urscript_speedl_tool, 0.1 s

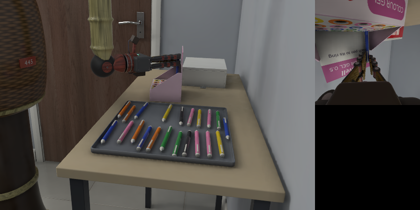R 68 219 1113, 88 1 48, -48 1 88, 9. Base. Camera 347, 1 34 94, 100 -2 0

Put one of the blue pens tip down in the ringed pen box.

speedl(in_tool([0.000, -0.007, 0.005, 0.00, 0.00, 0.00]), a=5)
rq_move(218)
set_base([0.000, 0.000, 0.00])
